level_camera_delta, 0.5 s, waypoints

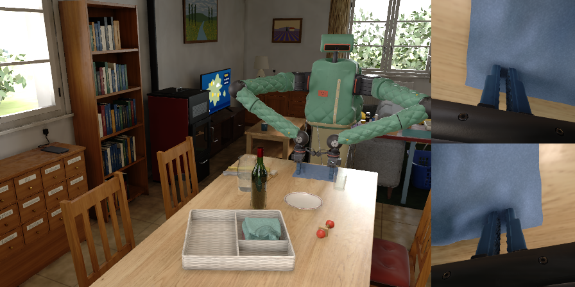R 491 797 1989, -1 100 -3, -38 -4 -92, 10. L 663 797 1918, -1 100 -2, 38 3 93, 10. Base. Camera 811, 0 30 95, 100 0 0

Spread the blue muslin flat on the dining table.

R500501500500500500501 L500501500500500500499
